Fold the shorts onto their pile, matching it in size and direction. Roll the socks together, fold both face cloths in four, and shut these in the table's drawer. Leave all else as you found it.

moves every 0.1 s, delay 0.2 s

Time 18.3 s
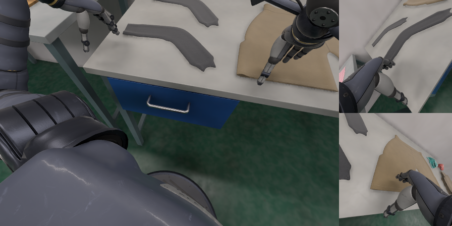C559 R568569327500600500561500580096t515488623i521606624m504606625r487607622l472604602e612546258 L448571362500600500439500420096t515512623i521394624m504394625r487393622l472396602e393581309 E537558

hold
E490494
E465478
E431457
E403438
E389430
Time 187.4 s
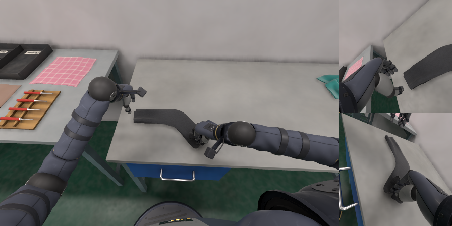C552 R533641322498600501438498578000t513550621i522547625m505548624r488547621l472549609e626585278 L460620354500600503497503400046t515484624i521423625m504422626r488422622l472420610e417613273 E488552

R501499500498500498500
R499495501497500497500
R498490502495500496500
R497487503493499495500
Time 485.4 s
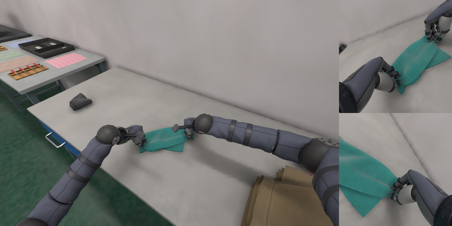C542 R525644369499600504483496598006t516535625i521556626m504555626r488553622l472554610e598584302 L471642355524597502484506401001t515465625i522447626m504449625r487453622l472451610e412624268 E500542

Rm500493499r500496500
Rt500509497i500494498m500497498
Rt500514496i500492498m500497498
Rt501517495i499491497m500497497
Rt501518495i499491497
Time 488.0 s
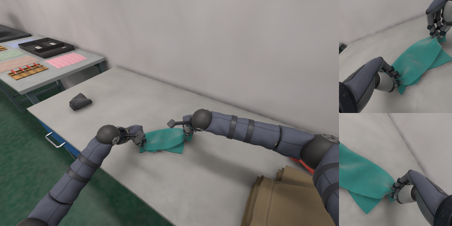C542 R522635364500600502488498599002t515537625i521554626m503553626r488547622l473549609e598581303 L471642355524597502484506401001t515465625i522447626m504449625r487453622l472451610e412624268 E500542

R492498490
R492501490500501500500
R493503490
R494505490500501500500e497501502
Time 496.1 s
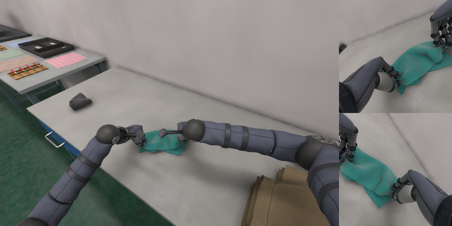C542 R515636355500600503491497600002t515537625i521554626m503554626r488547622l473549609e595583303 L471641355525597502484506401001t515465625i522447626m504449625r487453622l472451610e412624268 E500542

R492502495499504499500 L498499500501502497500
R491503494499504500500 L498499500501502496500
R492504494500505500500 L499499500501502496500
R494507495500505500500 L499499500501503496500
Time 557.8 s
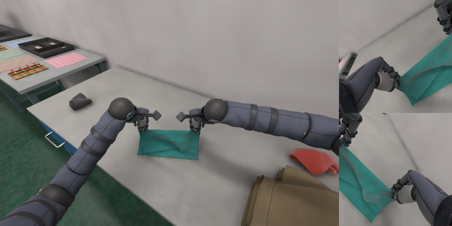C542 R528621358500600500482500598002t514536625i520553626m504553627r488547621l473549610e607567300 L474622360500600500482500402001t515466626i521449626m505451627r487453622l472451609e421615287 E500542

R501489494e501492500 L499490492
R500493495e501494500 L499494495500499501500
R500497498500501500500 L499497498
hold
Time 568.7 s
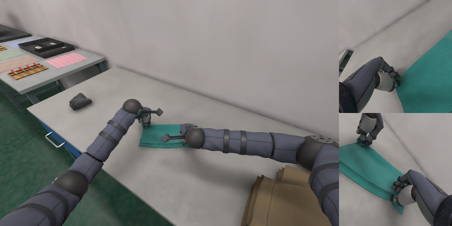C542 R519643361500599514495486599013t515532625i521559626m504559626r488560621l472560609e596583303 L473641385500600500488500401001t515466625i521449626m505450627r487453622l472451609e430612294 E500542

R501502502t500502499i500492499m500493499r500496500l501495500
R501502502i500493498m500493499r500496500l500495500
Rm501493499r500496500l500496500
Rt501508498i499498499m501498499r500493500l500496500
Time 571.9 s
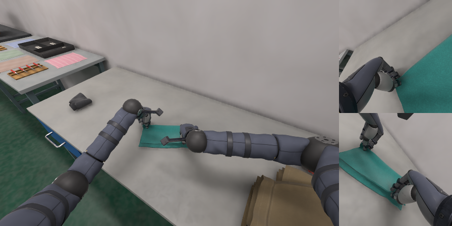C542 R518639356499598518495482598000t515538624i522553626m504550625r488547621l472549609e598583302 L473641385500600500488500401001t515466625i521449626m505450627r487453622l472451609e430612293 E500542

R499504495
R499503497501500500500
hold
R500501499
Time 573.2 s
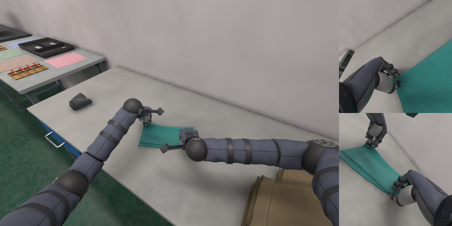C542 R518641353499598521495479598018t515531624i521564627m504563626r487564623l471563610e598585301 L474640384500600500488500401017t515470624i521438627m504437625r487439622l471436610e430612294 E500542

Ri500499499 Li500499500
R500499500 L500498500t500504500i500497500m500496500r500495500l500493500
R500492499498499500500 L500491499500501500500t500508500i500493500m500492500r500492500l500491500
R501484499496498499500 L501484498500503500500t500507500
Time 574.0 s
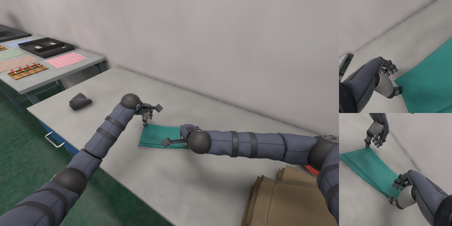C542 R518635352499599516491484598029t515525624i521568625m504569625r487569622l472571609e600581302 L474634384500600500483500401045t515483624i521423625m504423625r487423622l472421609e429610295 E500542

R521493497496491499500e524487486 L513493494500516500500
R525494496496492500500e525487483 L515494494500517500500
R528495496497492500500 L517496494500516500500
R530496497497492499500 L519497493500516499500
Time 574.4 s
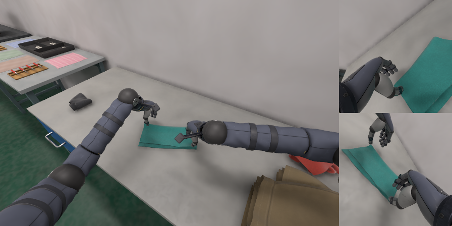C542 R526629350499600509479491597029t515525624i521568625m504569625r487569622l472571609e609574298 L478629382500600500460500408046t515484624i521423625m504422625r487423622l472420609e428608297 E500542

R530496497497492499500 L519497493500516499500
R529496497497492499500 L519497494500516500500
R528496498497492499500 L520498494500516500500
R527496498496492499500 L520499493500516500500
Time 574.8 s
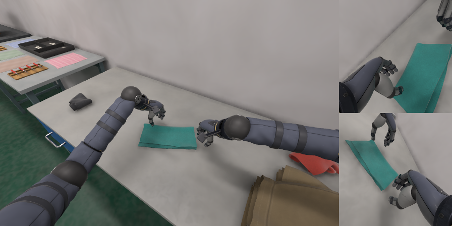C542 R540627348499600504465496594029t515525624i521568625m504569625r487569622l472571609e620569289 L487628378500600500436500423046t515484624i521423625m504422625r487423622l472420609e429606298 E500542

R525496498498493500500 L520500493500517500500
R523496499500494500500 L520501494500517499500
R523497499500494500500 L521501494500516499500
R523497499499494500500 L522501495500516500500
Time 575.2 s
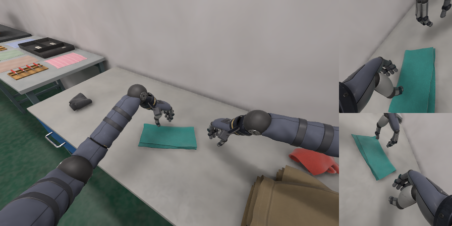C542 R552626347500600501455500589029t515525624i521568625m504569625r487569622l472571609e627565280 L496627376500600500418500442046t515484624i521423625m504422625r487423622l472420609e433604301 E500542

R523496500500494500500 L524502495500516500500
R523496501500494500500e508492486 L524503495500516500500
R522497500500494500500 L525503495500516500500
R521497500500494500500 L526504495500516500500
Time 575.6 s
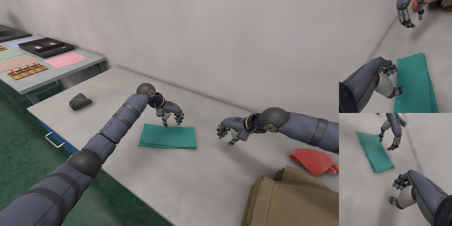C542 R561624347500600500448500585029t515525624i521568625m504569625r487569622l472571609e631562272 L505628373500600500408500462046t515484624i521423625m504422625r487423622l472420609e440601304 E500542

R522497501500493500500 L527505495500516500500e521486508
R522497501500494500500 L527506495500516500500e519482509
R516498501500495500500 L522505497500512500500e516483507
R511499501 L514503498500508499500e513488504
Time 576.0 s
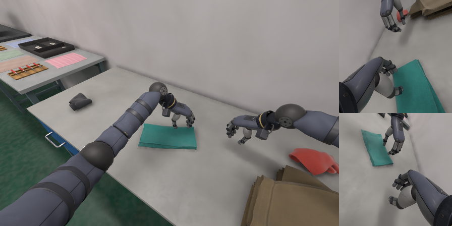C542 R572623348500600501438500579029t515525624i521568625m504569625r487569622l472571609e634560267 L518630371500600499401500489046t515484624i521423625m504422625r487423622l472420609e449595307 E500542

R505500500499499500500 L506501499e506494502
hold
L499500500500500500500
hold
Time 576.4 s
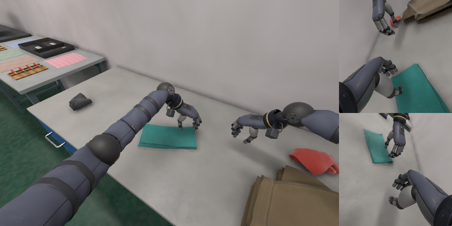C542 R576622348500600500436500577029t515525624i521568625m504569625r487569622l472571609e635560265 L524632370500600499400500500046t515484624i521423625m504422625r487423622l472420609e455590310 E500542

L500501500
L500504500
L500507499500501499500
L500511498e496501500
L500515498501501499500e495500502
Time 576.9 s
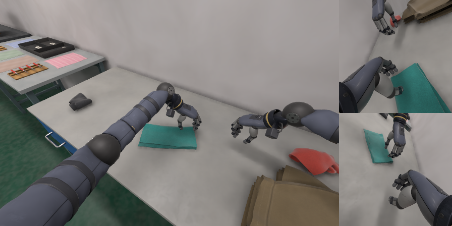C542 R576622348500600500436500577029t515525624i521568625m504569625r487569622l472571609e635560265 L524632370500600499400500500046t515484624i521423625m504422625r487423622l472420609e455590310 E500542

L500516499501502499500e496499501
L500516498500502499500e499500500
L500512499500501499500e499500500
L500509499e499500500
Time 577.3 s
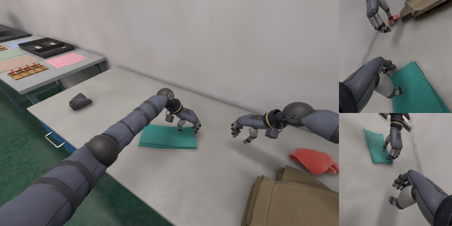C542 R576622348500600500436500577029t515525624i521568625m504569625r487569622l472571609e635560265 L524638370502600500400502502046t515484624i521423625m504422625r487423622l472420609e454590310 E500542

hold
L499501500
hold
hold
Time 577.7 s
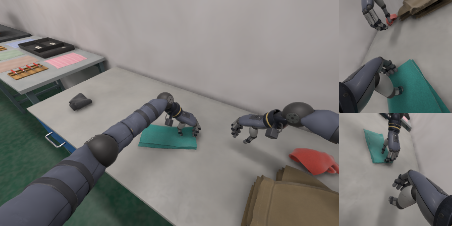C542 R576622348500600500436500577029t515525624i521568625m504569625r487569622l472571609e635560265 L524643369502600500400502503046t515484624i521423625m504422625r487423622l472420609e453590310 E500542

hold
L500501500
L500503500
L500504499
L500504499
hold
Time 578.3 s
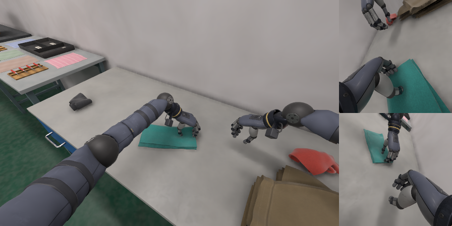C542 R576622348500600500436500577029t515525624i521568625m504569625r487569622l472571609e635560265 L524643369503600500400503503046t515484624i521423625m504423625r487423622l472420609e454590310 E500542

Lt500500501
L500503500m500500501
Li500499501
Li500499500
L499504500
hold
Li500498500
Lt500495500i500503501m500505500r500505500l500505500
L498504500t500494499i500504500l500506500
L496504500i500505500m500506500r500506500
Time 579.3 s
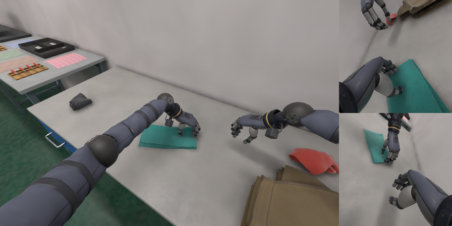C542 R576622348500600500436500577029t515525624i521568625m504569625r487569622l472571609e635560265 L524643370503600500400503503046t515484625i521423625m504423626r487423622l472420609e454590310 E500542

L495504500t500495500i500506500m500506500r500506500l500505500
L494504500t500496500m500506500r500506500l500505500
L493504500t500496500i500506500m500506500r500506500l500505500
L493504500t500496500i500506500m500506500r500506500l500505500
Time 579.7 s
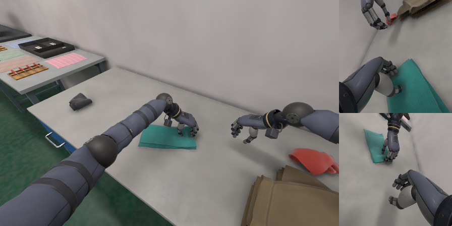C542 R576622348500600500436500577029t515525624i521568625m504569625r487569622l472571609e635560265 L523643370503600500400503503035t515479624i521428626m504429626r487430622l472427609e453591310 E500542

L494505500t500497501i500506500m500506500r500506500l500505500
L494505500t500497501i500506500m500506500r500506500l500505500
L494505500t500497500i500507499m500506499r500506500l500505500
Lt500496500i500507500m500506500r500506500l500505500
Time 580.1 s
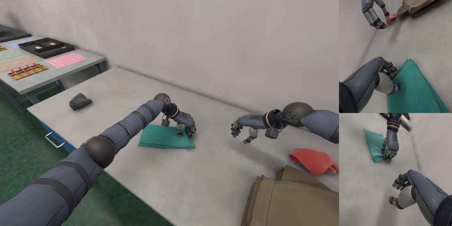C542 R576622348500600500436500577029t515525624i521568625m504569625r487569622l472571609e635560265 L521643370503600500400503503021t515472624i521435626m504436626r487437622l472434609e451591310 E500542

Lt501495500i500506500m500506500r500506499l500505500
L497505500i500507500m500505500r500507499l500505500
Lt501493499i500508499m500507499r500506499l500505500
Lt500498499i500505499m500507499r500506500l501505500
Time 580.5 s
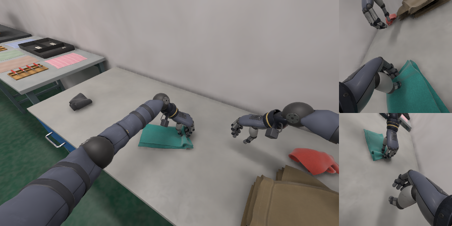C542 R576622348500600500436500577029t515525624i521568625m504569625r487569622l472571609e635560265 L520643370503600500400503503013t514469625i521440626m504441626r487444622l472440609e450592310 E500542

Li500503499m500507499r501506500l501505500
Lt501491498i500507498m500502498r501504500l500505500
Lt502485497i500508498m500502498l500504500
Lt502483496i499509497m500503498r500501499
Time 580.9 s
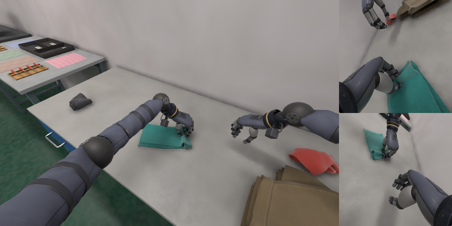C542 R576622348500600500436500577029t515525624i521568625m504569625r487569622l472571609e635560265 L520643370503600500400503503012t514471625i521444626m504446626r487451622l473447609e450592310 E500542

L498505501t502482495i499510496
L498503501t502478493i499512495m501505498
L497499501t502477493i499513496
L495494501499501500500
L494490501i499513495m500505498l500501500
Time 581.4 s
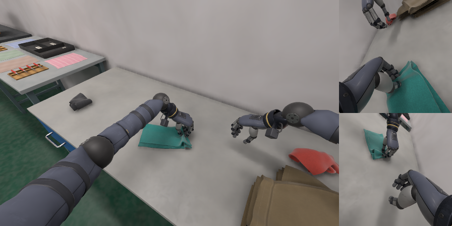C542 R576622348500600500436500577029t515525624i521568625m504569625r487569622l472571609e635560265 L520643370503600500400503503008t514469625i521445626m504446625r487451622l473450609e450592310 E500542

L494487500500500499500t503478493i499514495m500506498r500503499
L494486500500500497500
L492487500500501497500
L492488500500501497500m500507497
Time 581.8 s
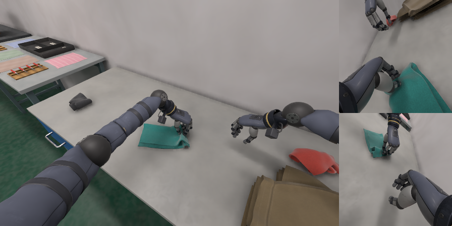C542 R576622348500600500436500577029t515525624i521568625m504569625r487569622l472571609e635560265 L518640370503600499400503504007t514467625i521446627m504445626r487451622l472451609e447591310 E500542

L493491501500501498500t502477492i498514495
L495494500
L497497500499500499500
L499499500
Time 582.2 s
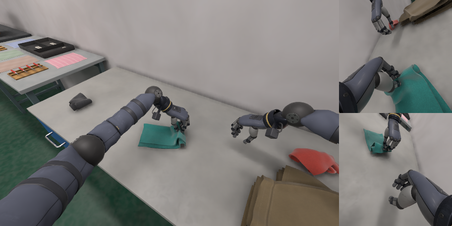C542 R576622348500600500436500577029t515525624i521568625m504569625r487569622l472571609e635560265 L515634370507600500400507505006t514467625i522446627m504446626r487452622l472451609e443591310 E500542

L500500500500500500500m501507497
hold
hold
L499497500500500499500
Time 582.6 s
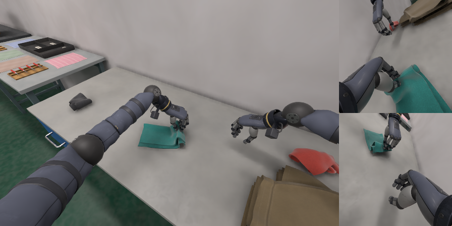C542 R576622348500600500436500577029t515525624i521568625m504569625r487569622l472571609e635560265 L514633370508600499400508505006t514467625i520446627m504446626r487452622l472451609e443590310 E500542

L497493500500500498500
L494490500500500497500
L492488500500500496500
L490488500500500496500
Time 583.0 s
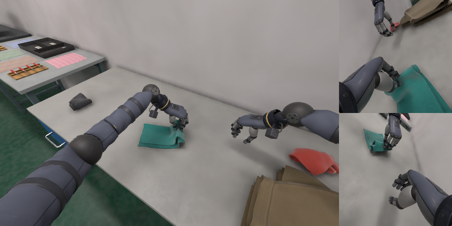C542 R576623348500600500436500577029t515525624i521568625m504569625r487569622l472571609e635560265 L513631370510599499401510505006t514467625i520446627m504446626r487452622l472451609e442590310 E500542

L488489500500500496500
L487491500500500495500
L486492501500500494500
L486493501499501494500
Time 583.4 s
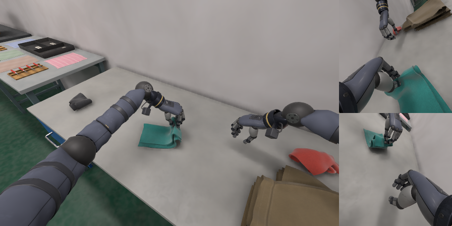C542 R576623348500600500436500577029t515525624i521568625m504569625r487569622l472571609e635560265 L509626370517599500402517505006t514467625i520446627m504446626r487452622l472451609e437591309 E500542

L485494501499501495500
L485497501500501494500
L484498501500501494500
L483500501499500493500
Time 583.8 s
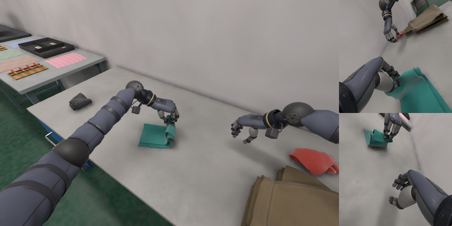C542 R576623348500600500436500577029t515525624i521568625m504569625r487569622l472571609e635560265 L503623371525597499403525506006t514467625i520446627m504446626r487452622l472451609e432592308 E500542

L484501501499500493500
L487501500500500495500
L492500500500500496500
L496500500
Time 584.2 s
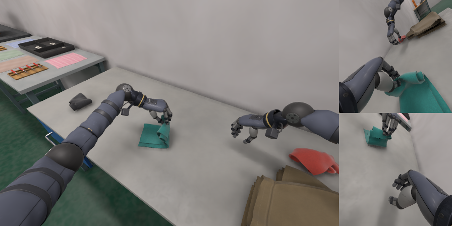C542 R576622348500600500436500577029t515525624i521568625m504569625r487569622l472571609e635560265 L496623371535594498406535506006t514467625i520446627m504446626r487452622l472451609e428595306 E500542

hold
hold
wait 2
L496502500500500498500
L493503500500500496500
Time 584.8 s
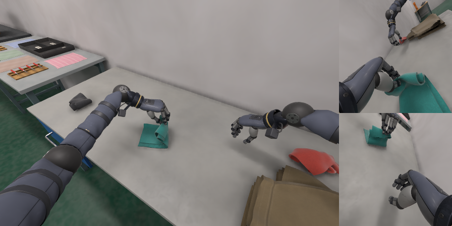C542 R576623348500600500436500577029t515525624i521568625m504569625r487569622l472571609e635560265 L495623371537593498407537506006t514467625i520446627m504446626r487452622l472451609e426596305 E500542

L489505500499500495500
L487507501499500493500
L486509501499500492500
L487510501499500492500
